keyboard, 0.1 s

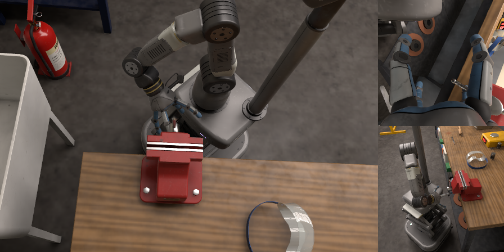R 71 1001 378, 56 62 -55, -19 -54 -82, 126, tips 0 -73 123, 72 0 123, 0 83 118, -72 0 123. Camera 1854, 10 93 35, 99 -10 0

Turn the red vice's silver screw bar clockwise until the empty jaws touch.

> d13 r11 x3 middle 0 -2 1
